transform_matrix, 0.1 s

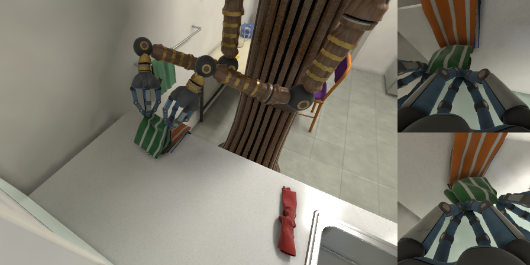R 537 -353 1070, 45 38 -81, 39 73 56, 5, tips 0 -8 179, 11 0 178, 0 17 179, -10 1 179. L 520 -221 1069, 54 -24 -81, -57 60 -56, 4, tips 0 8 178, 12 1 179, 1 -15 179, -12 1 179. Camera 936 250 1701, -53 -40 -75, -61 79 0
right matrix: -0.804 0.385 0.454 0.537 0.565 0.734 0.378 -0.353 -0.187 0.560 -0.807 1.070; gripper: 0.005; thumb: 0.000 -0.008 0.179; index: 0.011 0.000 0.178; middle: 0.000 0.017 0.179; ring: -0.010 0.001 0.179
left matrix: -0.621 -0.572 0.537 0.520 -0.762 0.602 -0.240 -0.221 -0.186 -0.558 -0.809 1.069; gripper: 0.004; thumb: 0.000 0.008 0.178; index: 0.012 0.001 0.179; middle: 0.001 -0.015 0.179; ring: -0.012 0.001 0.179

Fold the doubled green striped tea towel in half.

right matrix: -0.803 0.386 0.454 0.532 0.566 0.734 0.377 -0.355 -0.188 0.559 -0.807 1.066; gripper: 0.000; thumb: 0.000 0.008 0.169; index: -0.011 0.000 0.164; middle: 0.000 -0.007 0.165; ring: 0.013 0.000 0.163
left matrix: -0.620 -0.573 0.537 0.515 -0.762 0.602 -0.238 -0.221 -0.186 -0.557 -0.809 1.065; gripper: 0.000; thumb: 0.000 -0.006 0.170; index: -0.010 0.000 0.164; middle: 0.000 0.009 0.165; ring: 0.012 0.000 0.164
